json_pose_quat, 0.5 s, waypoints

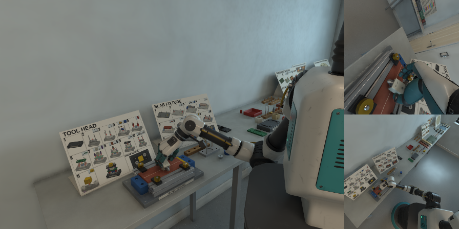R 516 -297 112, 36 -22 -91, 49 87 -2, 49, tips 15 15 124, 24 78 125, 7 79 125, -10 41 66, -21 39 59. Base. Camera 133 490 664, 37 -86 -35, -92 -38 -4
{"arm": {"position": [0.516, -0.297, 0.112], "rotation": [0.207, 0.247, 0.945, -0.063], "gripper": 0.049, "thumb": [0.015, 0.015, 0.124], "index": [0.024, 0.078, 0.125], "middle": [0.007, 0.079, 0.125], "ring": [-0.010, 0.041, 0.066], "little": [-0.021, 0.039, 0.059]}, "base": [0.000, 0.000, 0.000]}

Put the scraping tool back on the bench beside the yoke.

{"arm": {"position": [0.510, -0.292, 0.101], "rotation": [0.483, 0.221, 0.838, -0.125], "thumb": [0.016, 0.015, 0.124], "index": [0.023, 0.079, 0.125], "middle": [0.007, 0.079, 0.126]}}
